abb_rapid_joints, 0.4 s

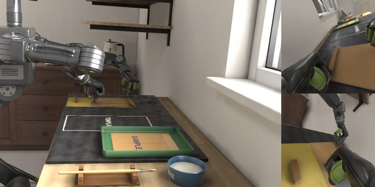R joints 87 29 -110 130 25 -66 88, 384 11 28, 16 10 -98, 82 54 19, 0, tips 21 44 80, 18 45 122, 6 43 74, -10 40 67, -22 39 60. L joints 76 35 -83 69 120 -50 -41, 570 92 37, -10 -27 -96, -47 86 -20, 0, tips 21 -44 80, 18 -45 123, 6 -44 74, -10 -40 66, -22 -39 60. Torso joints 319. Base. Camera 216 -1454 413, 26 94 -22, 97 -25 6
T_ROB_R: MoveAbsJ [87.5,28.9,-109.7,130.3,24.7,-66.1,87.7], vmax, fine, tool0;
T_ROB_R: g_MoveTo 0.0;
T_ROB_R: Set_thumb [21.3,44.3,80.4];
T_ROB_R: Set_index [18.0,44.6,121.9];
T_ROB_R: Set_middle [6.3,43.4,74.1];
T_ROB_R: Set_ring [-10.3,39.8,66.7];
T_ROB_R: Set_little [-22.1,38.9,59.9];
T_ROB_L: MoveAbsJ [75.5,35.3,-83.3,69.1,120.1,-50.3,-41.3], vmax, fine, tool0;
T_ROB_L: g_MoveTo 0.0;
T_ROB_L: Set_thumb [20.8,-44.0,80.3];
T_ROB_L: Set_index [17.7,-44.8,123.5];
T_ROB_L: Set_middle [5.8,-43.8,73.9];
T_ROB_L: Set_ring [-10.3,-40.4,66.1];
T_ROB_L: Set_little [-22.0,-38.6,59.7];
Set_torso [318.5];
Set_base [0.0,0.0,0.0];

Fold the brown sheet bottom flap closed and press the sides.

T_ROB_R: MoveAbsJ [86.4,28.6,-110.7,129.4,23.8,-66.2,87.8], vmax, fine, tool0;
T_ROB_R: Set_thumb [21.8,44.1,80.5];
T_ROB_R: Set_index [16.3,51.9,125.1];
T_ROB_R: Set_middle [6.6,43.8,73.8];
T_ROB_R: Set_ring [-10.3,39.8,66.6];
T_ROB_R: Set_little [-21.8,38.8,60.2];
T_ROB_L: MoveAbsJ [75.9,33.1,-86.9,70.1,119.2,-47.4,-38.8], vmax, fine, tool0;
T_ROB_L: Set_thumb [21.5,-44.7,80.5];
T_ROB_L: Set_index [17.7,-41.8,122.5];
T_ROB_L: Set_middle [6.1,-43.5,74.6];
T_ROB_L: Set_ring [-10.3,-40.4,66.0];
T_ROB_L: Set_little [-21.9,-38.1,60.4];
Set_torso [316.9];
Set_base [0.2,0.2,0.1];
